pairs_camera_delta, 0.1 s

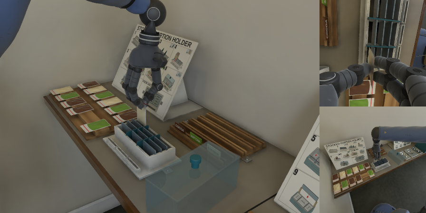R -57 -18 945, -14 93 35, -81 9 -57, 1, tips 0 -13 175, 15 10 177, -15 9 177. Base. Camera 518, -1 -90 -44

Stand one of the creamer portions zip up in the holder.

position x=+0 y=+18 z=+8 rotation rx=+0.1 ry=+0.0 rz=+0.0 grip=-1 thumb thumb_x=+0 thumb_y=+5 thumb_z=-2 index index_x=+0 index_y=-3 index_z=-1 middle middle_x=+0 middle_y=-3 middle_z=-1 | base forward=+0 left=+0 turn_left=+0.0
